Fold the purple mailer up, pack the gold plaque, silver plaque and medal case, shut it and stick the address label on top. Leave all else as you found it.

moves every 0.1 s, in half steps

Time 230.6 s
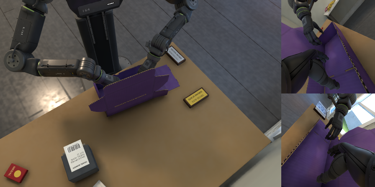C562 R470738381502598480599501515070t512498604i517580605m503581605r489581602l476581589e373697395 L508742403504598481573510568071t512502605i518419605m503419605r489419602l477418589e561698491

R514592501l501500500 L569454546492484526500
R506572502l500501499 L549450543494476528500
R500552502 L536448540496472530500
R498538500 L530448540496468530500
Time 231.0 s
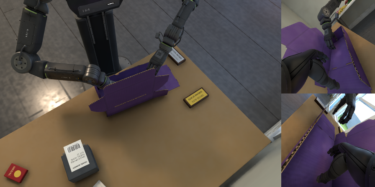C562 R472750381502598479599500512070t512498604i517580605m503581605r489581602l477580590e375703398 L517736410493597477564522574071t512502605i518419605m503419605r489419602l477418589e567685504

R498536500 L520456533499474524500
R498534500 L511472521499484514500
R498528500
L500498502500498502500
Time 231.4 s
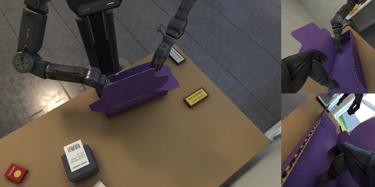C562 R472755381504598479599499512070t512498604i517580605m503581605r489581602l477579590e376704399 L520729415484595474550530581071t512502605i518419605m503419605r489419602l477418589e569676510

R498520498t501500500
Ri502501500
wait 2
Ri502502500
Rt502501500i503502500
L500500496
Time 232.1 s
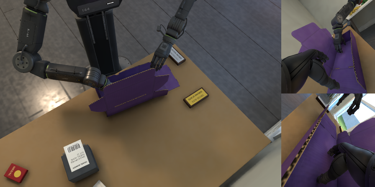C562 R473755381504598479599498512071t512497604i517580605m503581605r489581602l477579590e376704399 L520729415484595474549531581071t512502605i518419605m503419605r489419602l477418589e569677510

Rt502501501 L500502496
Rt502502501
Ri503503500
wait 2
Lt504498500i500498500l500501501
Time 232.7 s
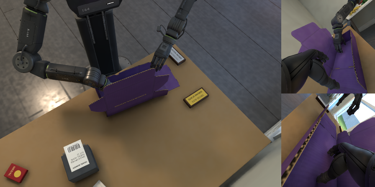C562 R472755381504598479599498512070t512498605i517580605m503581605r489581602l477579590e376704399 L520729414484595474549531581071t512502605i518419605m503419605r489419602l477418589e569677510

Lt528482500i501491498m500492500r500497499
Rt502502500 Lt546459489i502475489m500476497r499487498l497496498
Ri503504500 Lt542439473i504467480m500466490r497471490l494488493
Lt513432461m500464482r496467483l491481486
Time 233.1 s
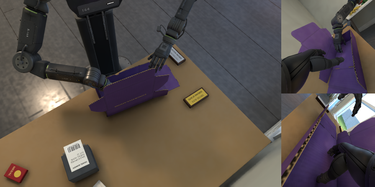C562 R472755381504598479599498512070t512498604i517580605m503581605r489581602l477579590e376704399 L520729414484595474549531581057t559465595i520395595m503395602r488404600l475415587e569677510

Lt493450468m500480487r498480487l492483486
Lt483473483i501494494m500491492r499491493l495491491
Lt489492497i501498497m500499499r500498498
Lt494502505i501505505m500521513r500508506l500501500
